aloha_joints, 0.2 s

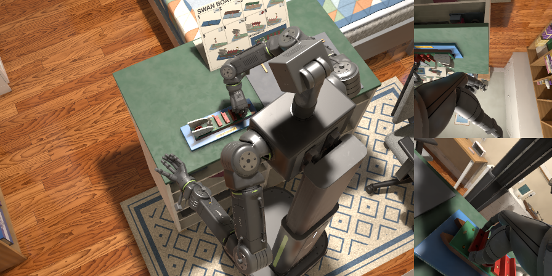R joints 65 18 -114 63 119 -70 -133, 398 -86 64, 1 7 -100, -97 24 1, 31, tips 13 9 105, 13 66 105, 6 38 53, -8 36 47, -18 35 43. L joints -52 22 11 126 -100 -4 -15, 339 348 234, 88 38 28, -45 52 72, 81, tips 13 10 103, 18 -89 104, 3 -90 105, -11 -90 102, -24 -88 86. Torso joints 915. Base. Camera -344 622 1866, 36 -26 -90, -63 -78 -3
[-0.905, 0.378, 0.200, 2.199, -1.751, -0.071, -0.266, 1.00, 0.013, 0.010, 0.103, 0.018, -0.089, 0.104, 0.003, -0.090, 0.105, -0.011, -0.090, 0.102, -0.024, -0.088, 0.086, 1.135, 0.307, -1.988, 1.101, 2.071, -1.214, -2.322, 0.38, 0.013, 0.009, 0.105, 0.013, 0.066, 0.105, 0.006, 0.038, 0.053, -0.008, 0.036, 0.047, -0.018, 0.035, 0.043, 0.915, 0.000, 0.000, 0.000]

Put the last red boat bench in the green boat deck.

[-0.905, 0.378, 0.200, 2.200, -1.751, -0.071, -0.266, 1.00, 0.013, 0.010, 0.103, 0.018, -0.089, 0.104, 0.003, -0.089, 0.105, -0.011, -0.090, 0.102, -0.024, -0.088, 0.086, 1.120, 0.299, -1.987, 1.077, 2.069, -1.215, -2.336, 0.19, 0.014, 0.022, 0.104, 0.014, 0.054, 0.103, 0.006, 0.038, 0.053, -0.008, 0.036, 0.047, -0.018, 0.035, 0.042, 0.915, 0.000, 0.000, 0.000]
